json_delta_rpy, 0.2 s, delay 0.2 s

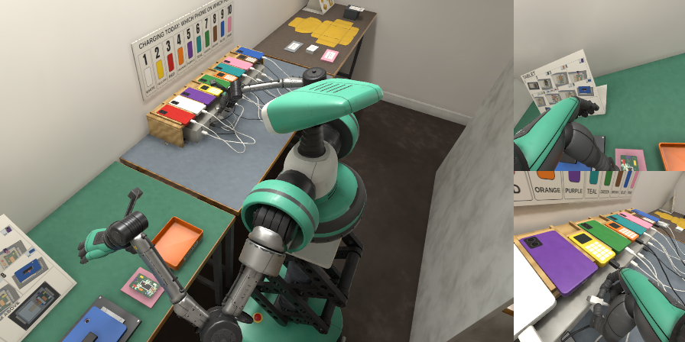R 618 -424 81, 33 21 -92, 39 -92 -6, 2, tips 18 34 106, 19 57 108, 7 45 62, -11 43 55, -22 42 51. L 436 428 203, 7 -16 -98, -91 -42 0, 96, tips 15 12 123, 21 -106 124, 4 -106 125, -13 -107 122, -28 -104 102. Base. Camera -83 686 1014, 28 -64 -72, -89 -45 6

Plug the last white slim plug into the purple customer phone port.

{"right": {"position": {"x": 2.8, "y": 1.8, "z": 11.9}, "rotation": {"roll": -2.7, "pitch": -1.9, "yaw": -9.1}, "grip": 0.00, "thumb": {"thumb_x": 1.1, "thumb_y": 4.0, "thumb_z": -2.1}, "index": {"index_x": 1.1, "index_y": -3.0, "index_z": -2.1}}}
